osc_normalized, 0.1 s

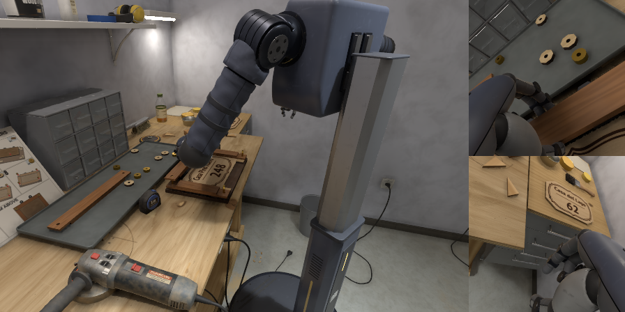R 452 -431 162, 0 0 -100, 98 20 0, 18, tips 15 24 125, 15 69 126, 6 44 74, -9 40 66, -21 39 60. L 495 179 69, 1 -1 -100, -81 -58 0, 38, tips 15 -20 124, 24 -73 126, 7 -73 125, -10 -43 56, -22 -42 51. Base. Camera -380 701 586, 66 -60 -45, -66 -75 4

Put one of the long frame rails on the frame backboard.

[0.000, 0.000, 0.000, 0.000, 0.000, 0.000, 0.63, 0.000, 0.000, 0.000, 0.000, 0.000, 0.000, 0.000, 0.000, 0.000, 0.000, 0.000, 0.000, 0.000, 0.000, 0.000, -0.001, 0.000, -0.011, 0.000, 0.000, 0.000, 0.52, 0.000, 0.000, 0.000, 0.000, 0.000, 0.000, 0.000, 0.000, 0.000, 0.000, 0.000, 0.000, 0.000, 0.000, 0.000, 0.000, 0.000, 0.000]
